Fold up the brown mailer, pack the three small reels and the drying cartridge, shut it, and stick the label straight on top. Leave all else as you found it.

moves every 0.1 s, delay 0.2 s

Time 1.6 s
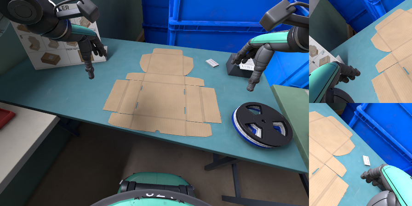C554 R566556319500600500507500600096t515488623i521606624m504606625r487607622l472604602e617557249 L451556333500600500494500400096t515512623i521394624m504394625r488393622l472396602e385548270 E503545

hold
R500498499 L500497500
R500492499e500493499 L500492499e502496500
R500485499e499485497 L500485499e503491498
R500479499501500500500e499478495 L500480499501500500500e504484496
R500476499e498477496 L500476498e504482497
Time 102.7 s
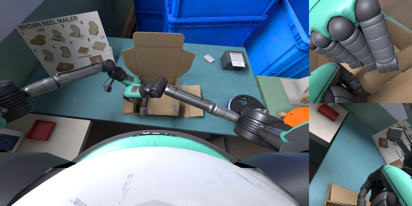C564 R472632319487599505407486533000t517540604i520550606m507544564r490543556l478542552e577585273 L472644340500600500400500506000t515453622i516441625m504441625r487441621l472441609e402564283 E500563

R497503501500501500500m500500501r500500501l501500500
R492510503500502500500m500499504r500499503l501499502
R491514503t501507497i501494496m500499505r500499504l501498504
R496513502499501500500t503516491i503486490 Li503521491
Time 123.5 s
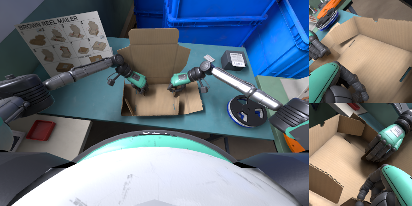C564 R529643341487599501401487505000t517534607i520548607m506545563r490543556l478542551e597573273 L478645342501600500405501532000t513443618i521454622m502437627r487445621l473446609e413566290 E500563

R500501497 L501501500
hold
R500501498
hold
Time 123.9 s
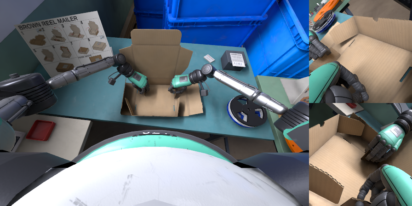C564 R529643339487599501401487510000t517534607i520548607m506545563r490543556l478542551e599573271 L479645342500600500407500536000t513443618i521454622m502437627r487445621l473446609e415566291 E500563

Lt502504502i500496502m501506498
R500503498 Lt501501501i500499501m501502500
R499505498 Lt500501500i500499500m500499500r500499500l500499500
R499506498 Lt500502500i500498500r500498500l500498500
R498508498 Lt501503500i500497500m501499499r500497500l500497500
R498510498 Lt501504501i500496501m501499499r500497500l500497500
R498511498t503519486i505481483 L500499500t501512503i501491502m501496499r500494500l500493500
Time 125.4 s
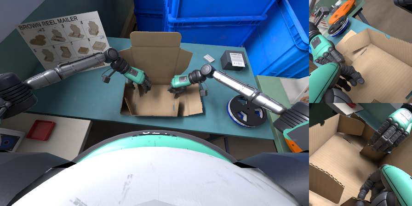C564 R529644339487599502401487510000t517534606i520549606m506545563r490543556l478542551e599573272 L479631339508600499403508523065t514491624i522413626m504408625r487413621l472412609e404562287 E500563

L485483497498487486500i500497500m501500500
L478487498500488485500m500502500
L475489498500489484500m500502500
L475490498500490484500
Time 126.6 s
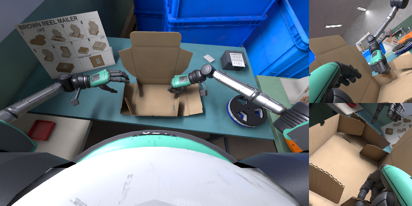C564 R529643339487599502401487510000t517534606i520549606m506545563r490543556l478542551e599573272 L455620335566573518430569481089t515505624i521401626m504401625r487401622l473402606e385566254 E500563

L497536501e530529500
L502534501e528524504
L503522501500500500500
hold
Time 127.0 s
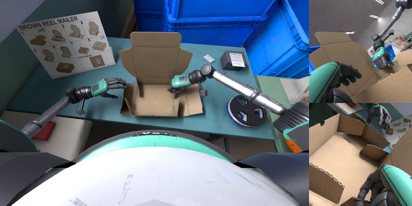C564 R529644339487599502401487510000t517534606i520549606m506545563r490543556l478542551e599573272 L452634335573564523439577480089t515505624i521401626m504401625r487401622l473402606e396580251 E500563

hold
hold
hold
hold
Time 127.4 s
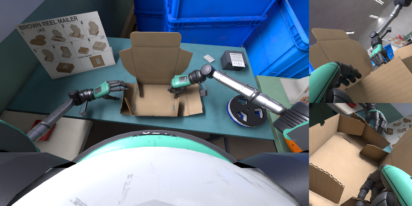C564 R529644339487599502401487510000t517534606i520549606m506545563r490543556l478542551e599573272 L452638335573564523439577480089t515505624i521401626m504401625r487401622l473402606e401584252 E500563

hold
L499501501
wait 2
L500501502
L500498503499500501500
L502483505498503507500
L505468508496506514500
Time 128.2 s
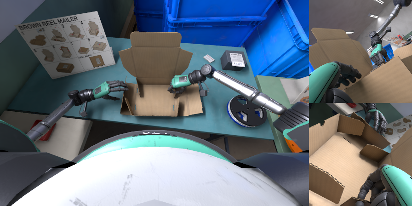C564 R529644339487599502401487510000t517534606i520549606m506545563r490543556l478542551e599573272 L452638335573564523439577480089t515505624i521401626m504401625r487401622l473402606e401583252 E500563

L507460509496506517500
L509463509496506517500
L519476508496506517500
L529491506497507517500
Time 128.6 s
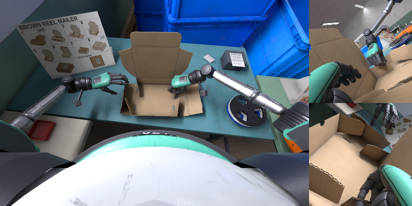C564 R529644339487599502401487510000t517534606i520549606m506545563r490543556l478542551e599573272 L454627336562577516425564481089t515505624i521401626m504401625r487401622l473402606e392576252 E500563

L535498505497507517500e504491527
L536500505497507517500e508493530
L537502505498507516500
L541506504499506515500
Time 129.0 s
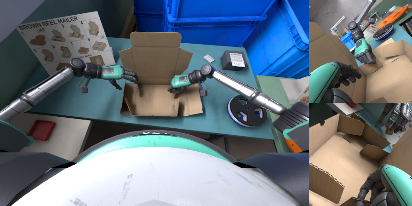C564 R529644339487599502401487510000t517534606i520549606m506545563r490543556l478542551e599573272 L465621338541591506410542487089t515505624i521401626m504401625r487401622l473402606e390569262 E500563

L547511505499506515500
L549517505499506513500
L539524504500504509500
L524529502500502506500
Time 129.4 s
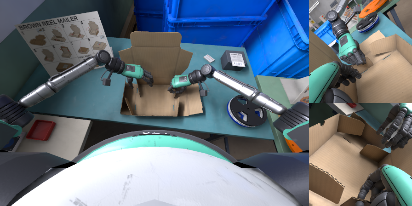C564 R529644339487599502401487510000t517534606i520549606m506545563r490543556l478542551e599573272 L485625340516599500401516496089t515505624i521401626m504401625r487401622l473402606e400570276 E500563

L509530502
L497527501
L487517501
L481505502
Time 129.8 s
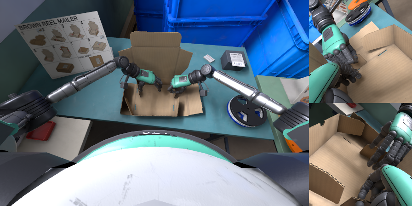C564 R529644339487599502401487510000t517535606i520549606m506545563r490543556l478542551e599573272 L493637340509600499400509499089t515505624i521401626m504401625r487401622l473402606e411574282 E500563

L480497502e486493496
L483492502500500499500
L489479501500498495500t500505499
L492468499500497491500
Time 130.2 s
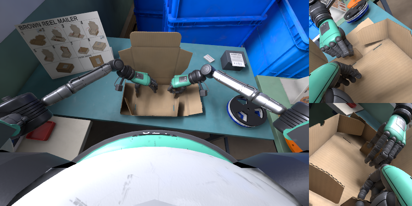C564 R529644339487599502401487510000t517535606i520549606m506545563r490543556l478542551e599573272 L486639340509600500400509499084t515501625i521401626m504401625r487401622l473402606e409574280 E500563

L488463498500495487500t500508499
L481466498500494484500t500503499
L469476498501494482500t500499500
L461485497501494481500
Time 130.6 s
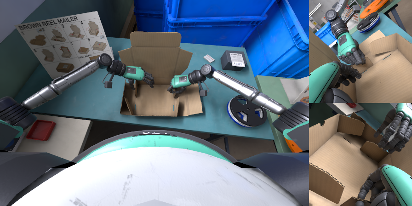C564 R529644339487599502401487510000t517535606i520549606m506545563r490543556l478542551e599573272 L482625339524597502403524494090t515507624i521401626m504401625r487401622l473402606e401571275 E500563

L457490497501494481500
L457493497502494482500
L462502498503494482500
L468512498503494482500e502511480
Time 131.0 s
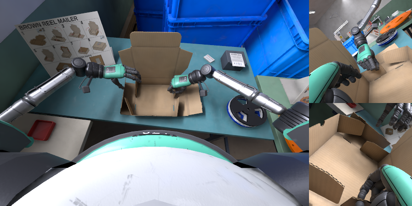C564 R529644339487599502401487510000t517535606i520549606m506545563r490543556l478542551e599573272 L466618338548587508414549487089t515505624i521401626m504401625r487401622l473402606e391570261 E500563

L473520498503493482500
L477525499503493483500
L486529499502495488500
L496532500501497493500
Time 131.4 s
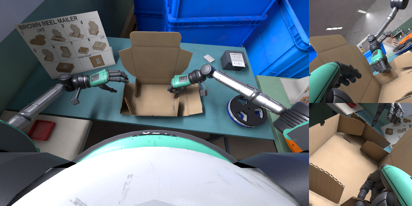C564 R529644339487599502401487510000t517535606i520549606m506545563r490543556l478542551e599573272 L454622336568571518431570482089t515505624i521401626m504401625r487401622l473402606e391574252 E500563

L503533501
L505531501500500500500
L503520501
L501508502
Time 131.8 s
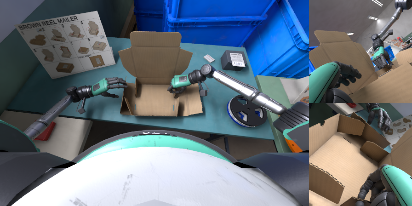C564 R529644339487599502401487510000t517535606i520549606m506545563r490543556l478542551e599573272 L452634336574564522439577481089t515505624i521401626m504401625r487401622l473402606e400582253 E500563

hold
hold
L506501501
L511501501e500500499
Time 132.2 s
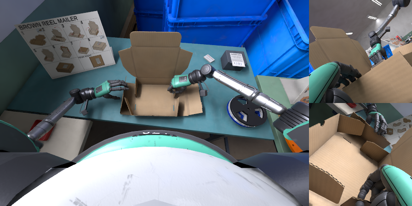C564 R529644339487599502401487510000t517535606i520549606m506545563r490543556l478542551e599573272 L453639336573564522438577482089t515505624i521401626m504401625r487401622l473402606e403584255 E500563

L512500501e499499499
L509498501
L507497501
L506495501
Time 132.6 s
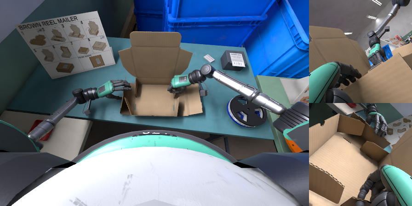C564 R529644339487599502401487510000t517535606i520549606m506545563r490543556l478542551e599573272 L456639336573564522438576482089t515505624i521401626m504401625r487401622l473402606e403584255 E500563

L507493501500501500500
L509491501500502500500
L512489502500503501500
L514489503499504501500
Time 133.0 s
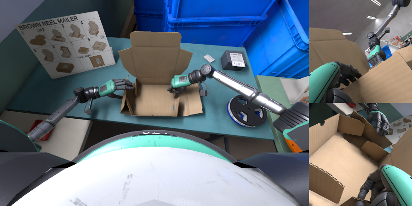C564 R529644339487599502401487510000t517535606i520549606m506545563r490543556l478542551e599573272 L460636336573565521438576482089t515506624i521401626m504401625r487401622l473402606e402584254 E500563

L509493503499503501500t501498501
hold
Lt501497501
hold
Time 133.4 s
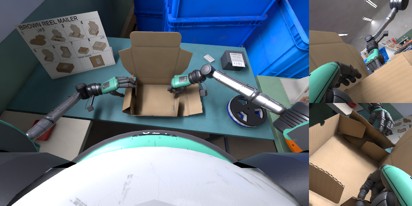C564 R529644339487599502401487510000t517535606i520549606m506545563r490543556l478542551e599573272 L464633336573566517436575484090t515507624i521401626m504401625r487401622l473402606e402583255 E500563

L502499502500501500500
L509495503500504503500t500497500
L516492505499507507500
L520493505498510510500
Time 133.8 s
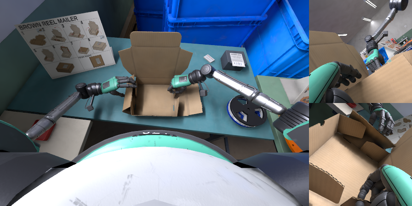C564 R529644339487599502401487510000t517535606i520549606m506545563r490543556l478542551e599573272 L465632336573567516435575485089t515506624i521401626m504401625r487401622l473402606e402583255 E500563

L521495505498511511500t500496501
L521497504499511512500t499495501
L520499503499509512500
L512500502500505508500t498493501
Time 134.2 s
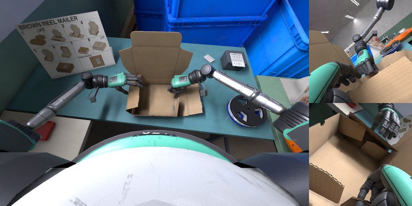C564 R529644339487599502401487510000t517535606i520549606m506545563r490543556l478542551e599573272 L473630337563577505423564494091t516507624i521401626m504401625r487401622l473402606e402580262 E500563

L505500502
Lt497493501
hold
L500501502t498495501i500502500m500503500r500503500l500503501
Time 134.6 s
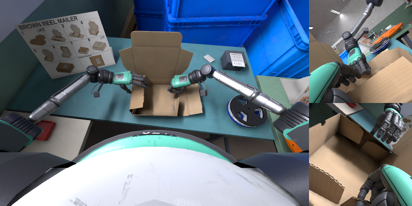C564 R529644339487599502401487510000t517535606i520549606m506545563r490543556l478542551e599573272 L476630337556583501417556499090t517506624i521401626m504401625r487401622l473402606e402579267 E500563

L499502502t498497501i500508500m500508500r500509500l500508503
Lt499498501i500511500m500512500r500512500l500511503
L498502502t499498500i500511500m500512500r500512500l499506501
L497503502t499494501i500499500m500499500r500503500l499497499e499498502
L497503502t499480502i500503501m500499500
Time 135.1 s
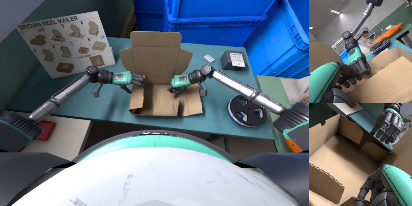C564 R529644339487599502401487510000t517535606i520549606m506545563r490543556l478542551e599573272 L476630337556583501417556499084t516507624i521409626m504409625r487409622l473413610e403579267 E500563

L497503502t500464501i499510500m500503499
L498503502t501452496i499520499m500510499
L498503502t501463496i499515499m500508499
L499502502t501473492i500514497m500511499r500504500l499501500
